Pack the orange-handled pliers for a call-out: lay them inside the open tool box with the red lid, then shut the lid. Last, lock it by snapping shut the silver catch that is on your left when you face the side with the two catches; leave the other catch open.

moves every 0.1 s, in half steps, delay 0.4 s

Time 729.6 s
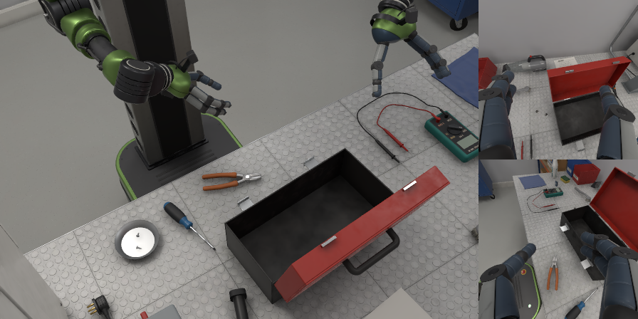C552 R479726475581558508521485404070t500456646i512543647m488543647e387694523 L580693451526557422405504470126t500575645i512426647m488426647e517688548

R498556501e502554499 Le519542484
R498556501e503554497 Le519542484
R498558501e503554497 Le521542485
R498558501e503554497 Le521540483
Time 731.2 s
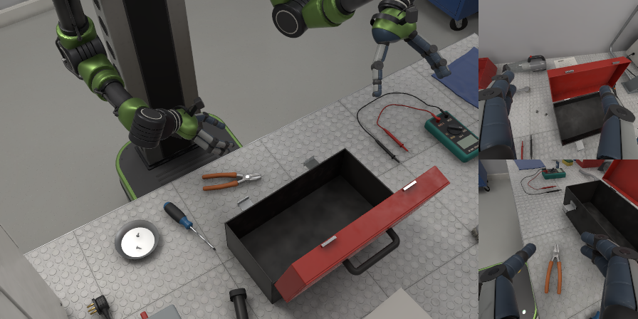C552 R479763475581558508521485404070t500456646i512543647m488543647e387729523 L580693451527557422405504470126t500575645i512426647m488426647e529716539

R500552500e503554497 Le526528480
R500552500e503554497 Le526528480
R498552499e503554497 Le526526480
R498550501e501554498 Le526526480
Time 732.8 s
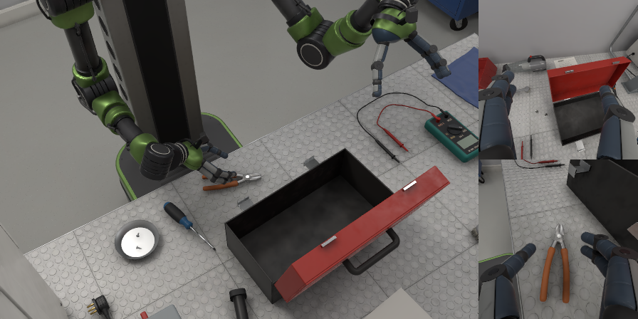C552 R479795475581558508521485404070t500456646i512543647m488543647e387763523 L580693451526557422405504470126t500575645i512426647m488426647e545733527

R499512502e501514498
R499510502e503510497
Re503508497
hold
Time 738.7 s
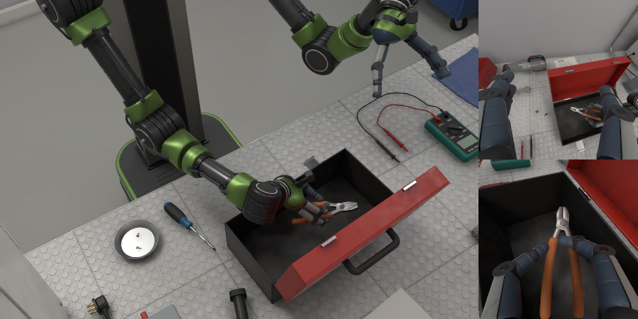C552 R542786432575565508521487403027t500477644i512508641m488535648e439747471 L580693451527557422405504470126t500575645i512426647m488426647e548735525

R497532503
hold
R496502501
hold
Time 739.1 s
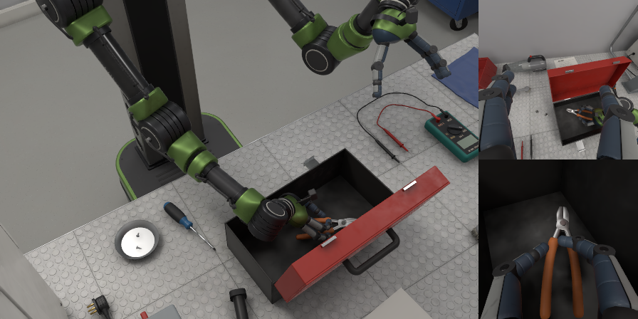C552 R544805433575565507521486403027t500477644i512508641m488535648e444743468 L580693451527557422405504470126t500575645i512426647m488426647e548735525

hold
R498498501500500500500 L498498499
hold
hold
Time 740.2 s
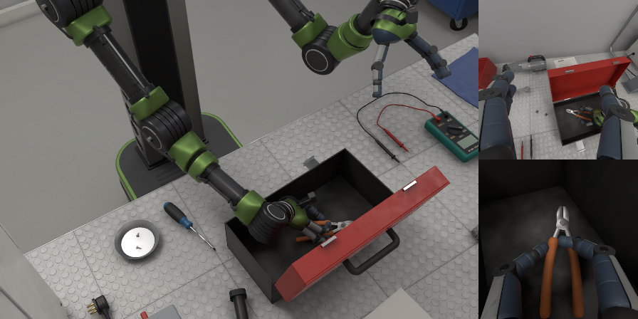C552 R544807433575565507521485403027t500477644i512508641m488535647e445742467 L580693451526557422405504470126t500575645i512426647m488426647e548735525

Rt500488501i500520504m500510500
Rt500478501i500529505m500514499
Rt500476500i500526504m500509499
Rt500479499i500517501m500502499
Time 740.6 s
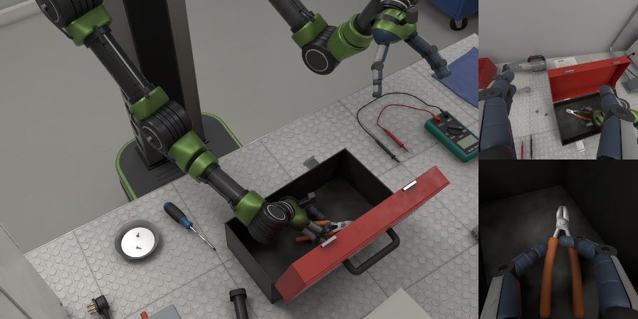C552 R544808433575565507521485403032t500475644i512510641m488538648e445741467 L580693451526557422405504470126t500575645i512426647m488426647e548735525

Rt500484499m500496500
Ri500504500m500495500
Rt500494500
Rt500497501
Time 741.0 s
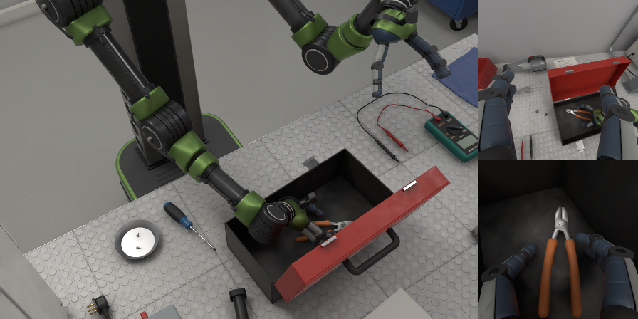C552 R544807432575565507521486403070t500456645i512538646m488549647e445741467 L580693451526557422405504470126t500575645i512426647m488426647e548735525

Rt500500501
R497502503t500501501i500501500
R497498503t500503500
R498480501t500504500
R496456499496502499500t500505500
R494418490489502495500t500505500
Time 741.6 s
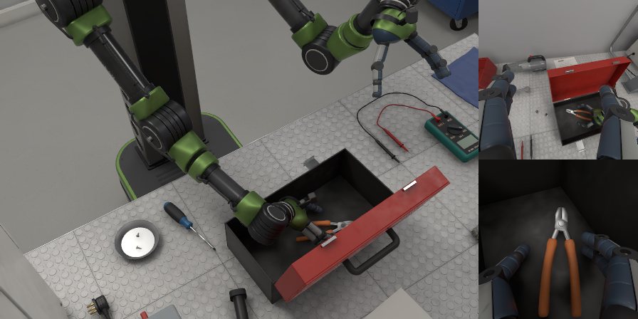C552 R544807432575565507521486403079t500447645i512543646m488544647e445741467 L580693451526557422405504470126t500575645i512426647m488426647e548735525

R488392482482504489500
R482374468472506482500
R478372459465508478500t500501500
R475372448458508480500t500501500
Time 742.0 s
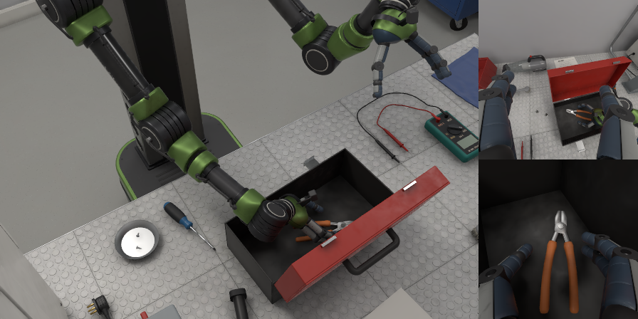C552 R544803432575565506521485403075t500452645i512544646m488544647e444742468 L580693450526557422405504470126t500575645i512426647m488426647e548735525

R476374444455510484500
R476378437452510493500
R475382433452512501500
R472384428451512514500
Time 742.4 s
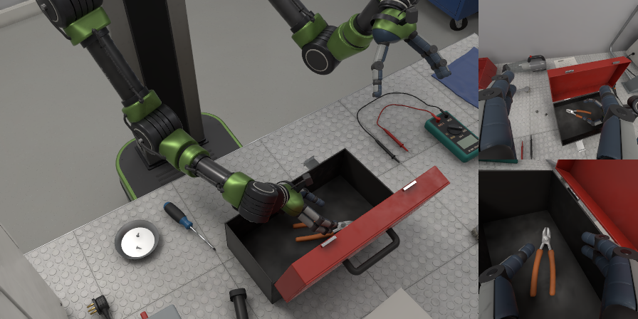C552 R542783426581558493515468407073t500454645i512544646m488544647e437750473 L580693451526557422405504470126t500575645i512426647m488426647e548735525

R470386426451514522500
R471386422449516528500
R470388421450516532500
R470390419449518534500
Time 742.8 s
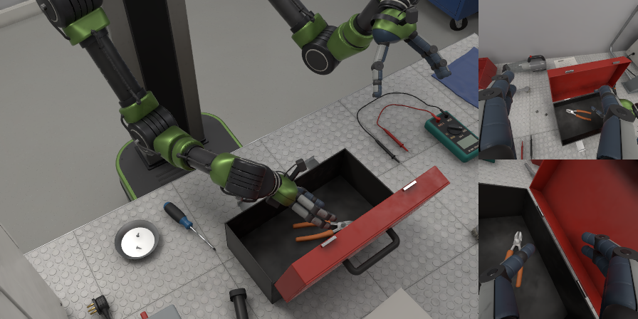C552 R538763415582551474509443418072t500455645i512544646m488544647e435752473 L580693451526557422405504470126t500575645i512426647m488426647e548735525

R473394418451518536500
R491428411466516542500
R514468402486512552500
R531512407505510551500
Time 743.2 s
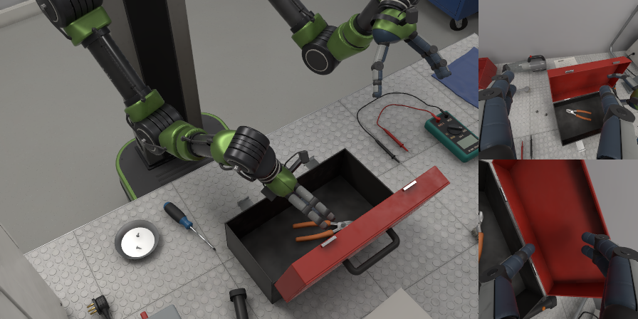C552 R533744402571552452514424437072t500455645i512544646m488544647e440746469 L580693451526557422405504470126t500575645i512426647m488426647e548735525

R538542421517506544500
R537556442521504530500
R531556455519502520500
R520542470513500512500
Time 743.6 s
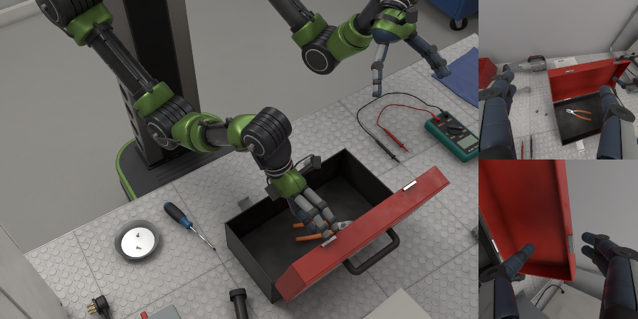C552 R532733386552558438529419449072t500455645i512544646m488544647e450733463 L580693451527557422405504470126t500575645i512426647m488426647e548735525

R508526486
hold
hold
hold
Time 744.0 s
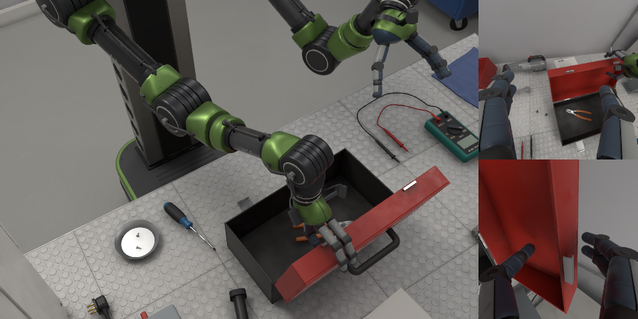C552 R538742375539573443541431440072t500455645i512544646m488544647e460710454 L580693450527557422405504470126t500575645i512426647m488426647e548735525

hold
hold
R495500503
hold
R493498504
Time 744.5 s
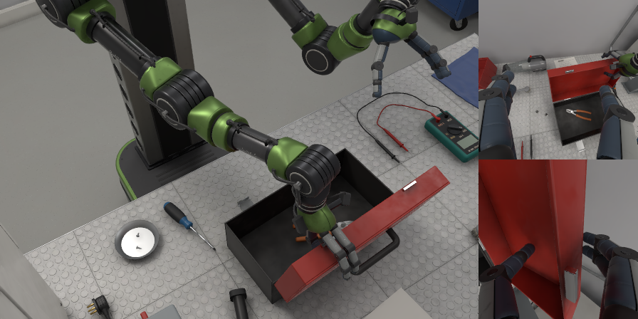C552 R539745374538574445543433439072t500455645i512544646m488544647e462702452 L580693451526557422405504470126t500575645i512426647m488426647e548735525

hold
R495498503
hold
hold
R495496505501500498500t500505500i500496500m500496500
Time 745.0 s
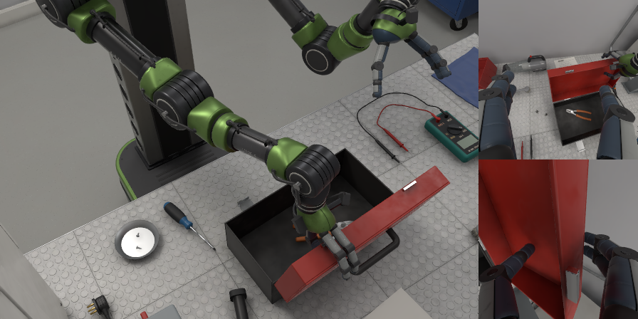C552 R539745374538574445543433439072t500455645i512544646m488544647e461702452 L580693451526557422405504470126t500575645i512426647m488426647e548735525

R491492510499500498500i500495500m500495500
R479486523495500495500t500505500i500495500m500495500
R468478541490500491500t500501500i500499500m500499500
R454476562483500487500t500505500i500496500m500496500
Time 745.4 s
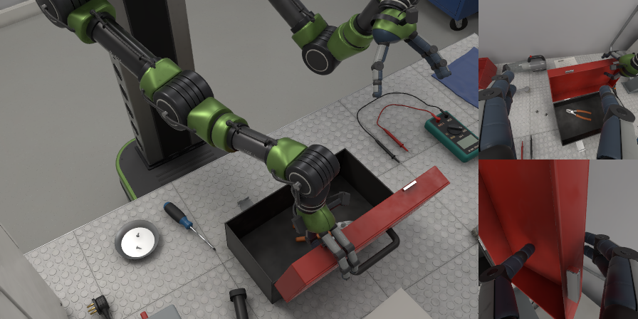C552 R539745374538574445543433439072t500455645i512544646m488544647e461702452 L580693451526557422405504470126t500575645i512426647m488426647e548735525

R446474578476500483500t500511499i500492499m500492499
R436482592472502480500t500515498i500488499m500488499
R426492604468502479500t500509498i500490499m500491499
R420506611470502480500t500493501i500502501m500502500
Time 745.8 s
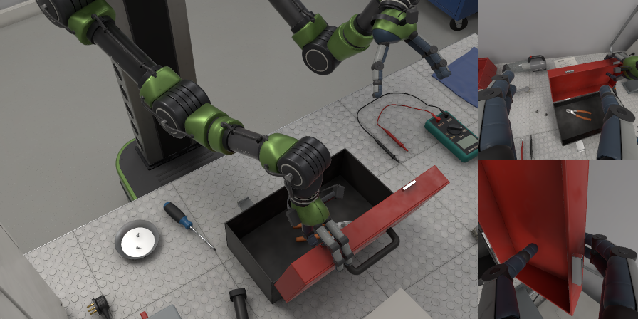C552 R536742378541571443541430441063t500460645i512540646m488540647e459712454 L580693450526557422405504470126t500575645i512426647m488426647e548735525

R420518613474500482500i500506501m500506501
R421532609481500487500i500507501m500507501
R424546606486500490500i500503500m500503500
R428560599489500493500i500501500m500500499
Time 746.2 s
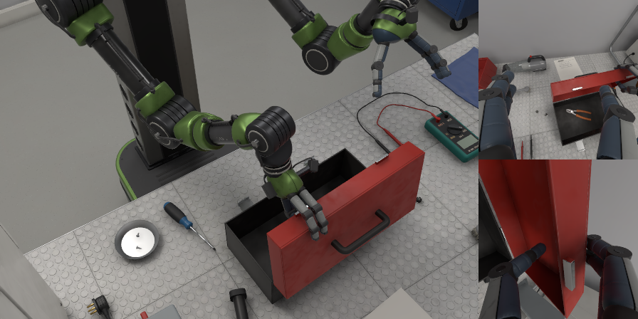C552 R526739393547556432532417454042t500472643i512531646m488532646e450736467 L580693451526557422405504470126t500575645i512426647m488426647e548735525

R433572594489500493500i500499500m500499500
R441578581488500492500
R449576573484500489500
R454568564483500487500
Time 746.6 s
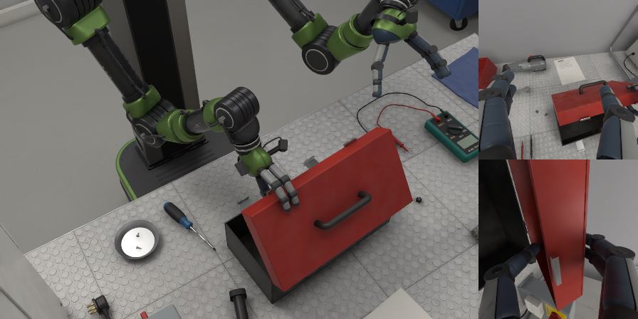C552 R513745411551544427525410463058t500462645i512538647m488538647e435755483 L580693451526557422405504470126t500575645i512426647m488426647e548735525

R456554563483500487500
R458542557483500487500t500502500
R464536550484500489500
R471536538488500491500t500503500
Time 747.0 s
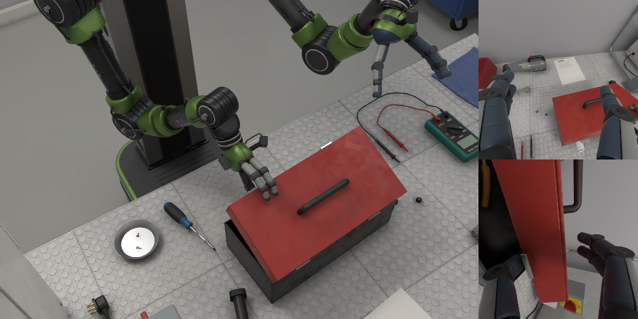C552 R504757424553536423521407471059t500461646i512537647m488537647e418766498 L580693451526557422405504470126t500575645i512426647m488426647e548735525

R481538526489500493500t500504500
R488536515493500494500
R494532509495500496500
R495522505t500504500
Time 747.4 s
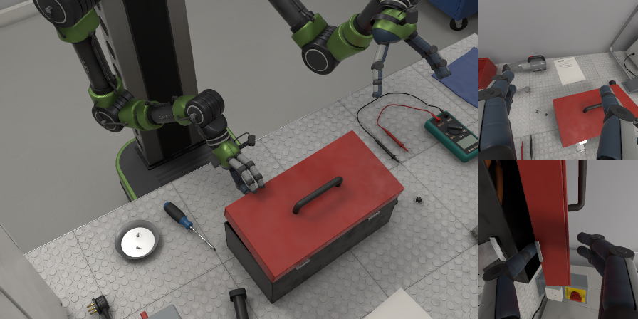C552 R497765433555524420514403480060t500460646i512537647m488537647e401770509 L580693451526557422405504470126t500575645i512426647m488426647e548735525

R497514503t500504499
R497510503t500504499
R498508501t500504499
R498506501
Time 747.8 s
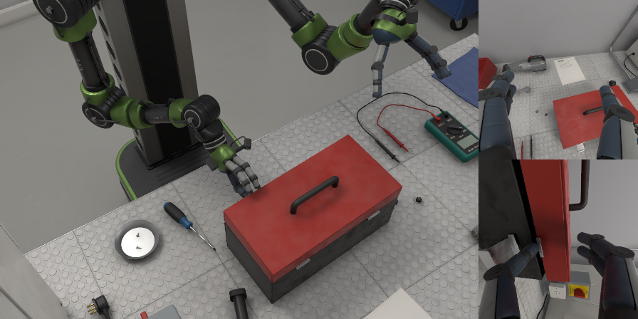C552 R496771436556519419511402484059t500461646i512537647m488537647e393770513 L580693450526557422405504470126t500575645i512426647m488426647e548735525

R498504501
R498504501
hold
hold
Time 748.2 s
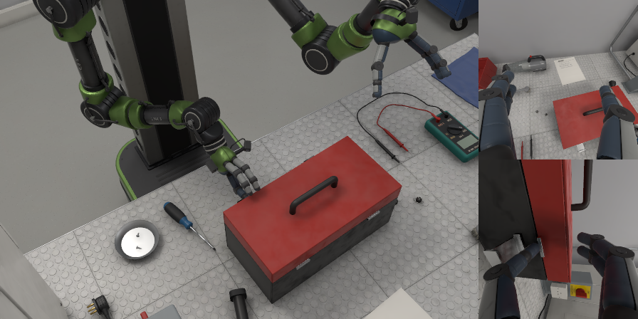C552 R496773436556519419511402484058t500462645i512537647m488537647e392770514 L580693451526557422405504470126t500575645i512426647m488426647e548735525

hold
Rt500501500
hold
R500496500
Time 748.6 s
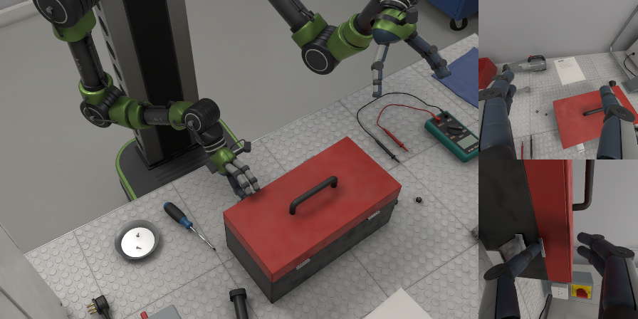C552 R496774436556519419511402484056t500464645i512537647m488537647e391770514 L580693451526557422405504470126t500575645i512426647m488426647e548735525

Rt500500501
hold
R500498500
hold
Rt500500499
hold
R495498505
R481500524
R466502549
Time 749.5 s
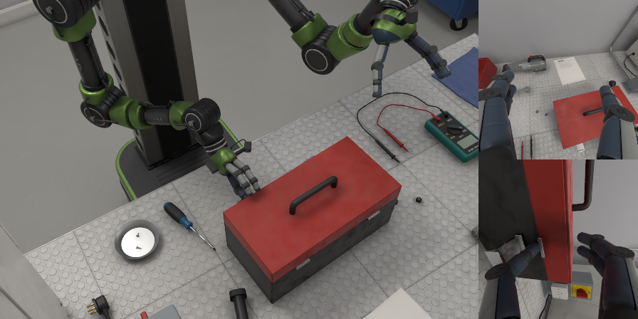C552 R496774436556519419511402484058t500462646i512537647m488537647e392770514 L580693451526557422405504470126t500575645i512426647m488426647e548735525

R463508581
R475514601
R517522604
R564528594
R597534584
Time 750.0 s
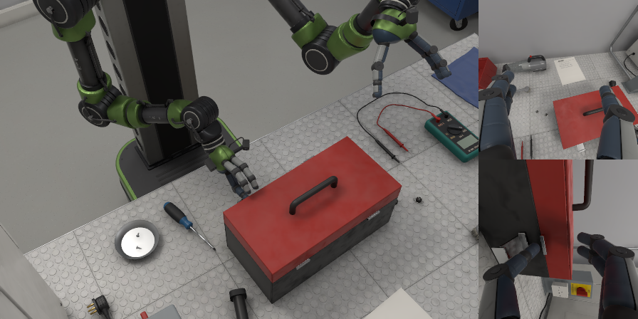C552 R494774439556519419511402484058t500462645i512537647m488537647e389770515 L580693450526557422405504470126t500575645i512426647m488426647e548735525

R610536582
R613534580
R611532580
R611532578
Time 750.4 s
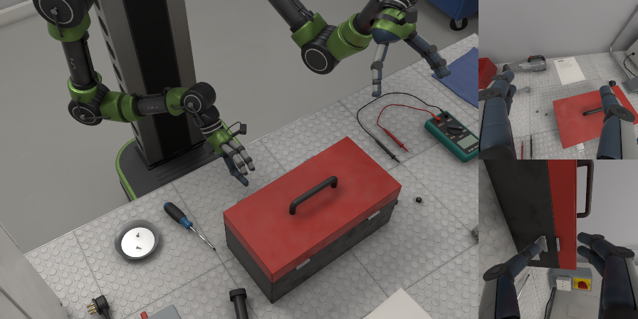C552 R495777455556519419511402484058t500462645i512537647m488537647e383770515 L580693451527557422405504470126t500575645i512426647m488426647e548735525

R610530569
R604522538
R592508504
R570486480
